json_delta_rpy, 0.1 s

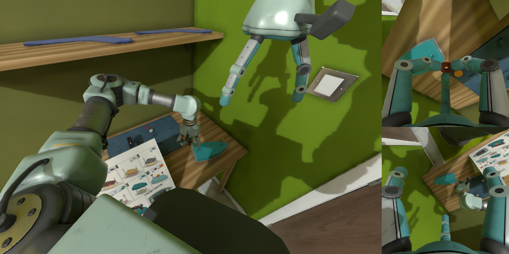R 383 25 537, 0 0 -100, 0 100 0, 142, tips 0 -82 147, 71 41 147, -71 41 147. L 476 216 139, 1 0 -100, -69 73 -1, 19, tips 0 20 132, 14 -8 132, -15 -8 132. Base. Camera 99 37 665, 65 30 -70, 42 -91 0

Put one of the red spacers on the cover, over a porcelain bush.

{"left": {"position": {"x": 8.2, "y": -8.6, "z": -0.3}, "rotation": {"roll": 0.1, "pitch": 0.1, "yaw": 1.0}, "grip": 0.03}}
